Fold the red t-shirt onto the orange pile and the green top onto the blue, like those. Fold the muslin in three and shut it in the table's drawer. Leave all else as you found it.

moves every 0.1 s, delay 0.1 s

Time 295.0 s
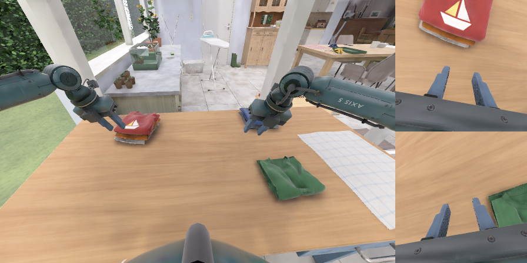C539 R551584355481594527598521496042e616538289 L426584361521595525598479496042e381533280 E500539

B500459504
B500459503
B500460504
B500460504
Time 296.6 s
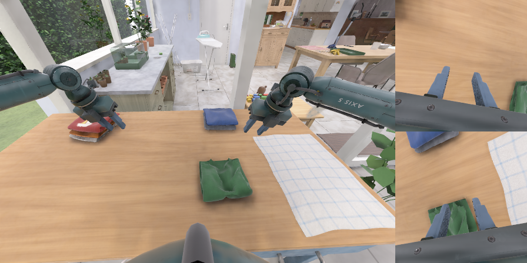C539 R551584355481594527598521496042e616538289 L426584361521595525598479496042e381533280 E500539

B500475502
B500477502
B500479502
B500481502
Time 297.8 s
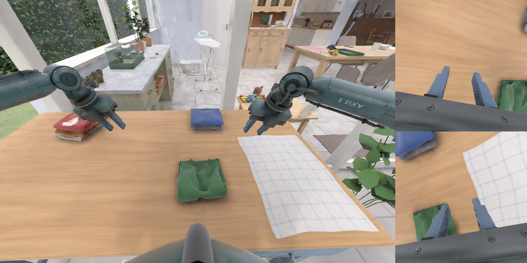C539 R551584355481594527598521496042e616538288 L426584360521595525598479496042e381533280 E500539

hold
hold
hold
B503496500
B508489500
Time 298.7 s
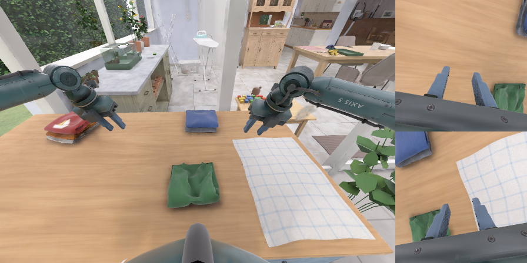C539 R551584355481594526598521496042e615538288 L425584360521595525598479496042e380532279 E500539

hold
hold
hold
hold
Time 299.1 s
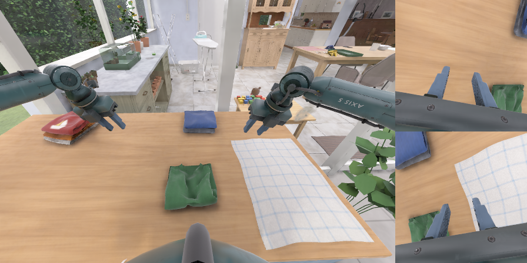C539 R551584355481594527598521496042e616538288 L426584360521595525598479496042e381533280 E500539

hold
R490505494500499500503 L512505492500499500500
R481509488500498501504 L525510484500498499500
R477511485 L530512480500498499500
R477511486500498501500 L530511480500498499500
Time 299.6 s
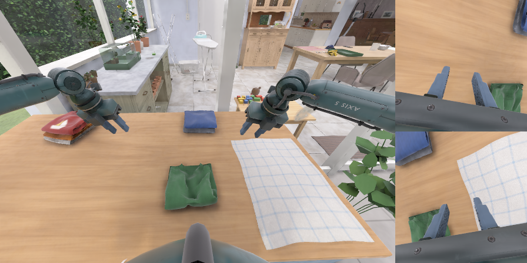C539 R546586351480594526598522498046e615539290 L432586356521594526598479498042e380533279 E500539

R476512486500498502500 L530512481500498498500
R477512486500498502503 L530512481
R477511486500498501500 L529511481500498499500e504498505
R477511486500498501500 L529511481500498499500
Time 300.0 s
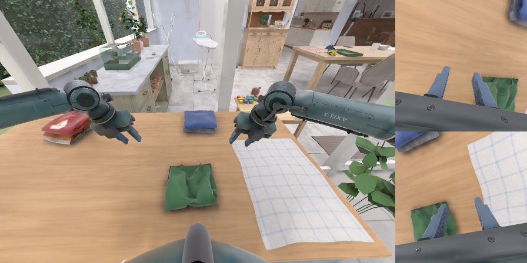C539 R536591345477594526597524501049e612542292 L446591348522594526597477500042e381534281 E500539

R477511486500498501500 L529511481500498499500
R477510486500498501504 L530512480499498498500
R477511485500498501500e490503508 L529512481
R478511486500498501500e490502508 L529511481500498499500
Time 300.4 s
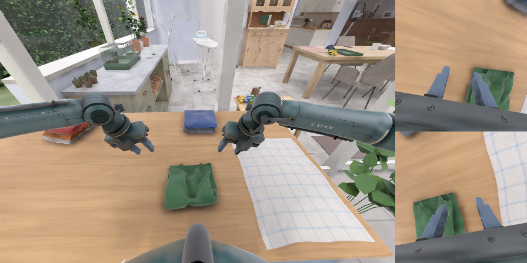C539 R526595339475593525597525504053e608543296 L458596339523594527597475504042e384534285 E500539

R477511486500498502500 L530512481500498499500
R477511486499498502503 L530512481500498498500
R477511486500498501500 L529511481500498498500
R479511486500498501500 L527510482500498499500
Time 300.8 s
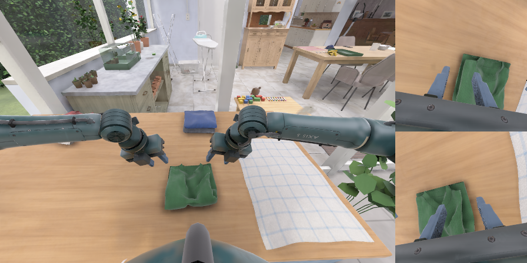C539 R516601333472593524596527506056e602547300 L471601331524593528596473507042e390537291 E500539

R487506491 L517506489
hold
R499500500
L500500500
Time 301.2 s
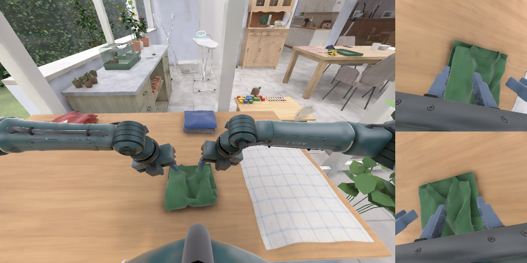C539 R512603330472593524596527507056e600548301 L477604327524593528596473508042e393538294 E500539

R500502500 L500502500
R501510500 L500510500
R502519500 L500519500
R502523500 L501523500
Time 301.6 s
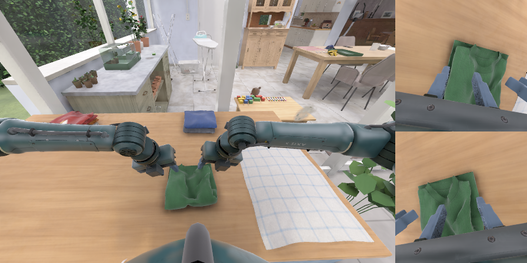C539 R512606330471593524596528507056e600550301 L477607327524593528596473508042e393540294 E500539

R501523500 L500523500
R500517500 L500517500
R500511500 L500511500
R500508500 L500508500
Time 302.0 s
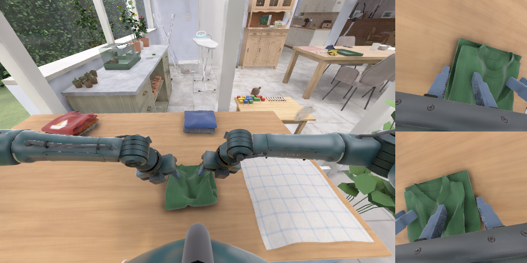C539 R512614330471593524596528507056e600554300 L477615327524593528596473508042e394544295 E500539

R500507500 L500508500e501501501
R500504500
hold
hold
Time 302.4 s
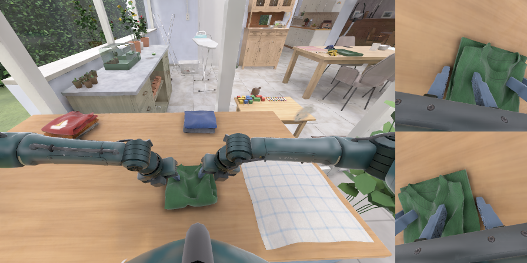C539 R512617330471593524596528508056e600555300 L477618327524593528596473508042e394545295 E500539

hold
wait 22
R499501500500500501494 L501501500500500499496
R497501500500500502488 L502501500500500497492
R497501500500500503500 L502501501500500497500
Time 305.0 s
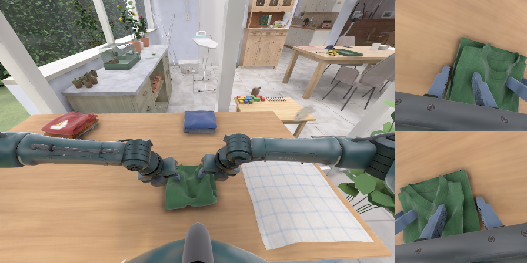C539 R512617330471593524596528507056e600555300 L478618327525593528596472508038e394545295 E500539

R496501500500500503481 L502500501500500497495
R496501500500500503500 L502500501500500497500
R495501500500500503490 L502500500501500497496
R496501500500500503491 L502500500501500498500
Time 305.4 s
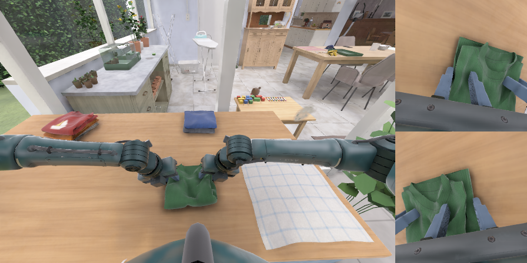C539 R510617330467591524594532507037e600556299 L479618328529591528594467508025e393546294 E500539

R497500500500500503490 L503500500500500498495
R497500500499500502490 L503500500500500497500
R497500500499500502490 L502500500500500497496
R496500500500500503500 L502500500500500497500
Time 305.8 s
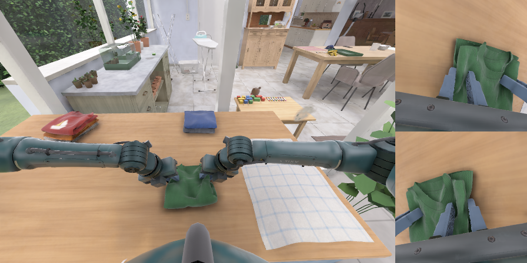C539 R509617330464590523593536507021e601557299 L480618328533590529593464507017e392547293 E500539

R497500500500500503493 L502500500500500498495
R496499500500500503500 L502499500500500498500
R497500500500500502500 L502499500500500497500
hold
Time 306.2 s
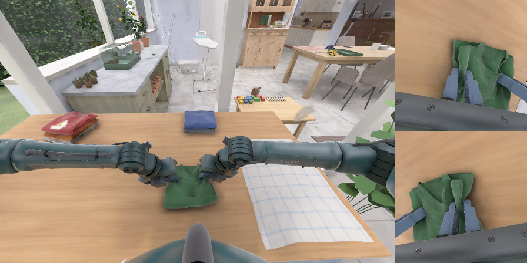C539 R507617330460589523591540507013e601558298 L480617328536589529592460507012e391548292 E500539

R499500500
hold
R500500500500500501495 L501501500500500500495
hold
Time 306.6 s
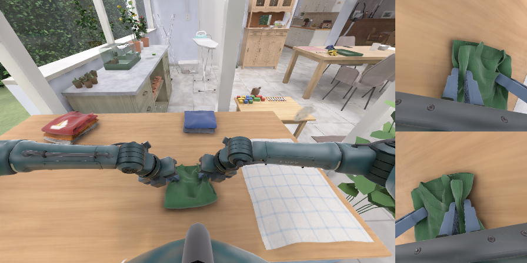C539 R507617330459588523591541507012e601558298 L481617328537588529591459507012e391548292 E500539

R500500499500500500495 L500500501
hold
hold
L500500500
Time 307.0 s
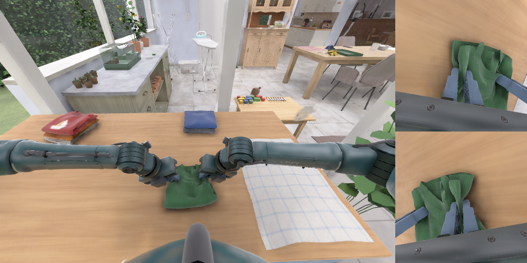C539 R507617330459588523591541507009e601558298 L481617328537588529591459507007e391548292 E500539

hold
hold
hold
L500500500
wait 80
R500500500 L500500500
R500497501 L500497500
R500494501500499501500 L500494500500500499500
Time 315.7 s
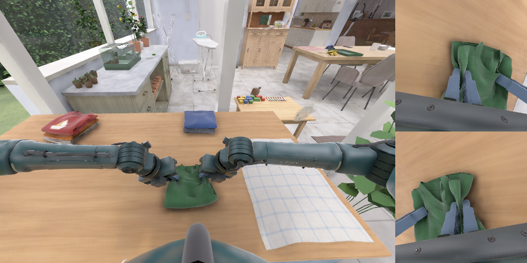C539 R507617330459588523591541507009e601558298 L481617328537588529591459508007e391548292 E500539

R500493501500499502500 L500492501500500498500
R500492501500500502500 L500491501
R500492501500500502500 L500492501501500499500
R500492501500500502500 L500492501501500498500
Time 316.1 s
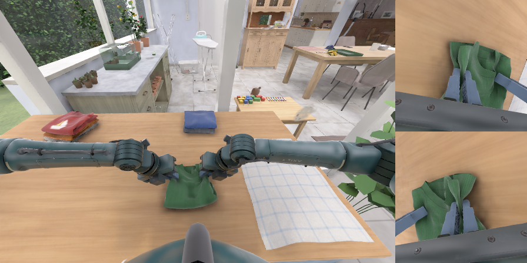C539 R507614330457587523590543507009e603557298 L481614328539587529590458507007e390546291 E500539

R501489502500501502500 L500489502
R501486504500501502500 L500486504501500498500
R502484505501501502500 L501485505501500498500e498490499
R502484505501500503500 L501485505501500498500
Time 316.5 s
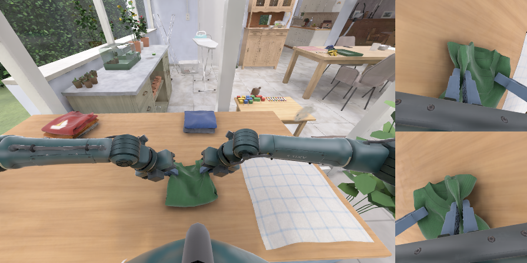C539 R507609331454586523589545507009e604555297 L481609329541586530589455507007e389544290 E500539

R501485505501500503500 L501485505501500498500
R501485505501501502500 L501485506501500497500
R501485505501501502500 L501485506501499497500
R502485505500501503500 L501484506501499498500
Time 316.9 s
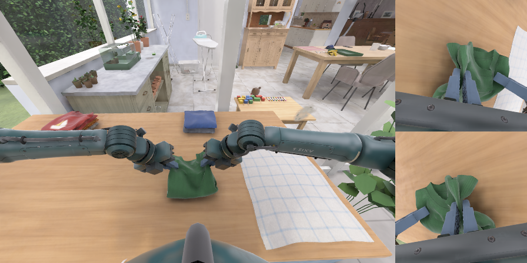C539 R508602333452584525587548507009e606552296 L481602332544584532587451506007e388541289 E500539

R502484508501501503500 L502483507502500498500
R502483511502501502500 L502483510502500498500
R502483511502502501500 L502484512502499499500
R503483511502502501500 L503483512502499499500
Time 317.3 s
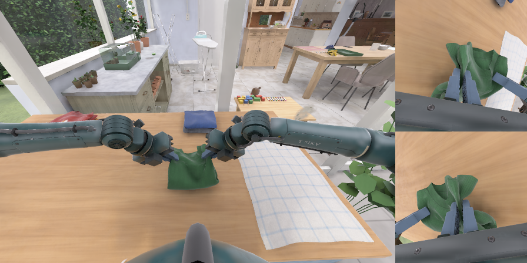C539 R509595337449582528586551506009e607550296 L482595335546582534586449506007e388539289 E500539

R503482511502502502500e502489500 L503483511502499499500
R502484510502501502500 L502484510502499498500
R501490506 L501489507
hold
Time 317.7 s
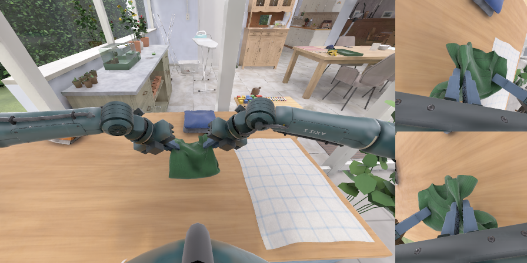C539 R510587341448580531585553506009e607546296 L483587340548580537585447506007e389537290 E500539

hold
R500500500
hold
hold
hold
hold
hold
R500500500
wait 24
R501498512501501500500 L501498513501500500500e504496504
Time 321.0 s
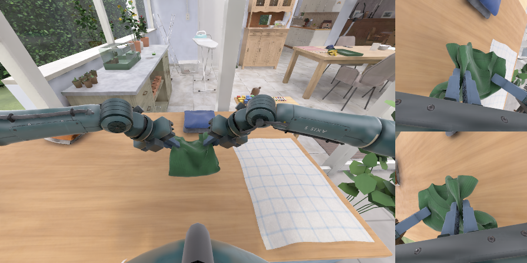C539 R510587342448580531585553506009e607546296 L483587340548580537585447506007e389537290 E500539

R503496525502502500500 L503496525502500500500
R504495531502503501500 L504495530503499501500
R503494530502503501500 L503494530
R503494529502502500500 L503494530502499500500
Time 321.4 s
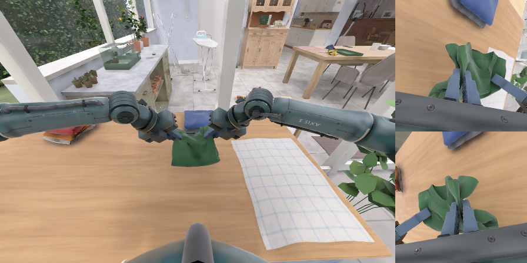C539 R511585353449579535585553504009e605546298 L484585352547579540585447505007e393536294 E500539

R503494529503502500500 L503495530503499500500
R504495529503502500500 L503495530503499500500
R504495529503502500500 L503495530503499500500e512497509
R503494530502502500500 L504495530
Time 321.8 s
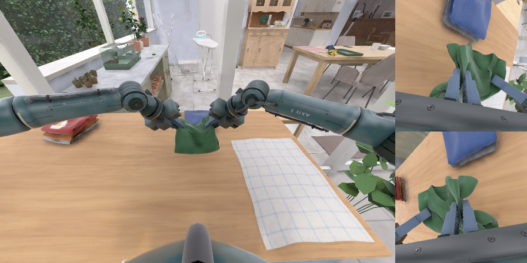C539 R513583366450577539585553504009e601546301 L485583365546577544585447504007e399536299 E500539

R503495530502503501500 L503495530503499500500
R504498528503503501500 L503497529503499500500
R504500527503503500500 L503499528503499500500
R504500527503502500500 L503500528503499500500
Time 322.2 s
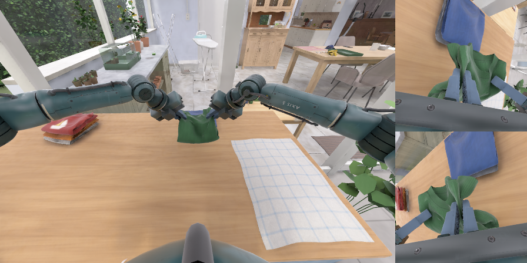C539 R514582379451576544585553502009e596546304 L487582378545576547585447503007e406537303 E500539

R503500527503502500500 L503501528503499499500
R503501527503503500500 L503501527503499499500e517503509
R503501527503503500500 L503501527503499500500e518502509
R503501526503502500500 L503500528503498500500e519503509
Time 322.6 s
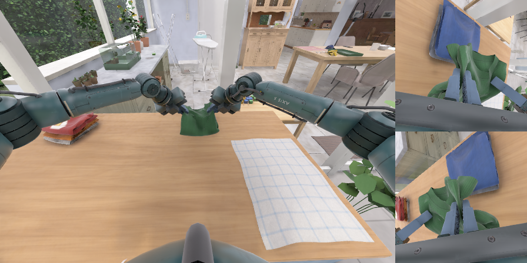C539 R516583391453574549585553502009e589547307 L488583390545574550585447502007e413539307 E500539

R503501527503502500500 L503501528503498500500e520505508
R504502527503503500500 L503501528503499500500e522505508
R504500526503503500500 L503500527503499500500
R503500521503502500500 L503501522503499500500
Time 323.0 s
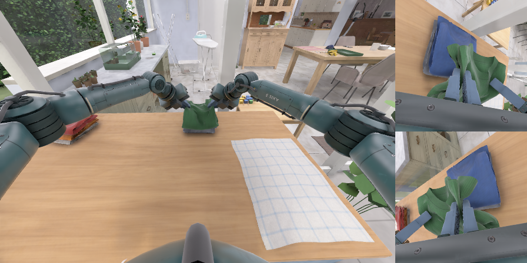C539 R517583402455572553585553501008e582547310 L489583402544572554585447501007e423540310 E500539

R501502516503502500500 L502503516503499500500
R501504514 L501503514503498500500
R502504514502502500500 L501503514
R501504514 L502504514502499500500
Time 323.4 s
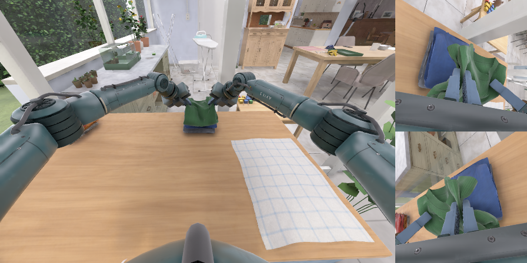C539 R518584409456570556585553501008e576548311 L490584409543570557585447501007e430543312 E500539

R501504512502501500500 L501504512502499500500
R501502507 L500502508
hold
hold
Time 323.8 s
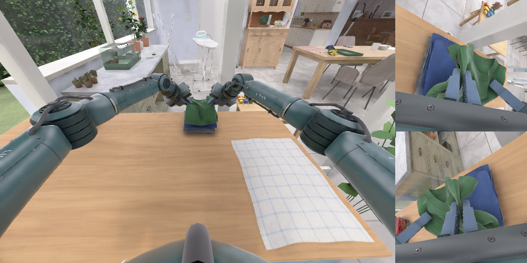C539 R518585412457569558585553501008e572548312 L490585413542569559585447501007e434544313 E500539

hold
R500500500
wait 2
R500503502501501501500 L500503502501499500500
R500506504502502501500 L500506504502499500500
R500507505502502500500 L500507505502499500500
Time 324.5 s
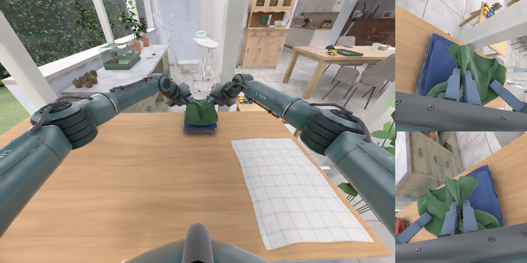C539 R518586413457568559585553501008e572549312 L490586413542568560585447501007e435545313 E500539

R500506505502501500500 L500506505502499500500
R500507505502501500500 L500506505502499500500
R500507505502501500500 L500507505502498500500
R499507505502501500500 L500508505502498500500
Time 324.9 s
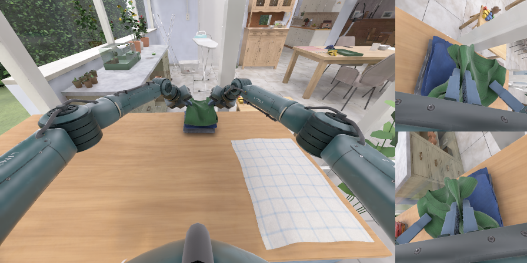C539 R518589415458566562585553501008e569551312 L490589415541567563585447501007e437547313 E500539

R500507505502501499500 L501508504502499501500
R500507505502501499500 L500507505502499501500
R500507505502502499500 L500507505502499501500
R500507505502502499500 L500507505502499501500
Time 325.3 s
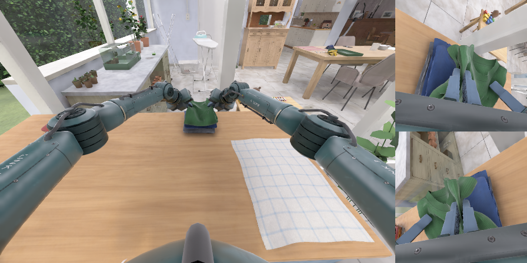C539 R518592417460565564585552501008e566552312 L490592417539565565585448501007e440549313 E500539

R500507505502501500500 L500507505502499501500
R500507504502501500500 L500507505502498500500
R501507504502501499500 L500507504502498500500
R501507503502501499500 L500507503502499501500
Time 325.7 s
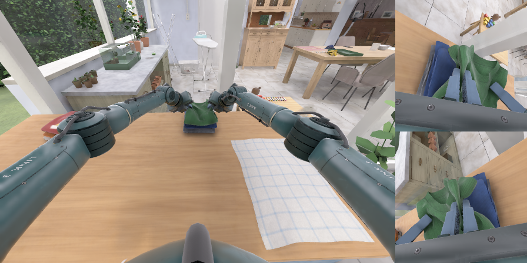C539 R518595419462563567586551501008e564554312 L491596419537563568586449501007e443551313 E500539

R500507503502501500500 L499507503502499501500
R500507504502501499500 L500507503502499501500
R500507504502501499500 L500507504502498501500
R500507503502501499500 L500507503502498501500
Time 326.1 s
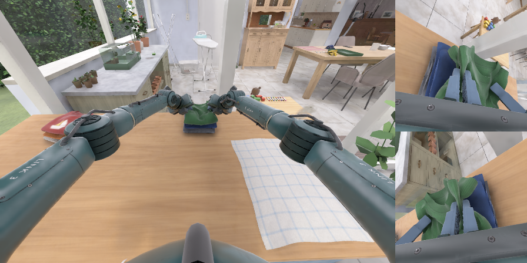C539 R518598421463562570587550501008e561555312 L490599421535562570587450501007e446553312 E500539

R500508503502501499500 L500507503502499501500
R500508503502501499500 L500507503502499501500
R500507502501501499500 L500508503
R500504502
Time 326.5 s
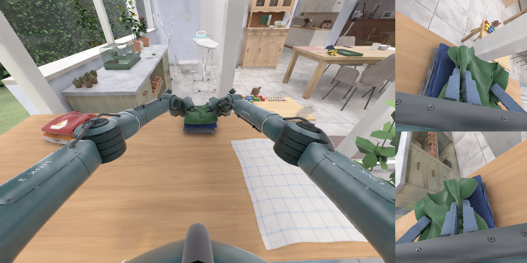C539 R518602422465560572587549501009e558557312 L490602422532561573587451502007e450555312 E500539

R500502501
hold
hold
hold
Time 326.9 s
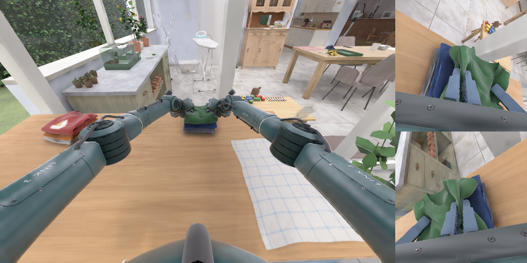C539 R518602423466560572587548501009e557557312 L490602422532561573587451502007e451555312 E500539

hold
hold
hold
hold
hold
hold
hold
hold
L500501500
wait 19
R501500500500500500507 L499500501500500500508
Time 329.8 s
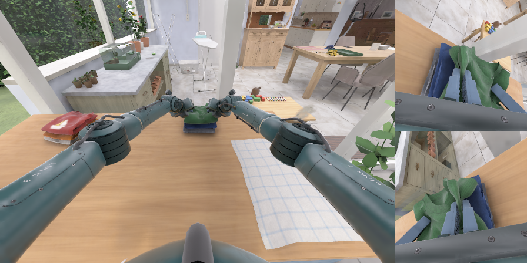C539 R518602423466560572587548501009e557557312 L490602422532561573587451502007e451555312 E500539

R502500501500500500517 L498500501501500500518
R504501501 L496501500
R505500500500500500515 L494500500500500500515
R507499500 L493499500
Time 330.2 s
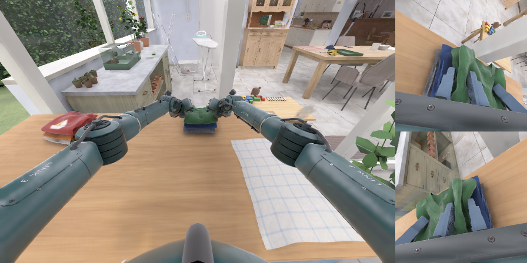C539 R520602423466560572588548501034e558557311 L489602422532560573587451501034e448555312 E500539

R508498500500500500504 L493498500500500500505
R507497500 L492497500
R507497500500500500504 L493497499500500500503
R508497500 L493497499
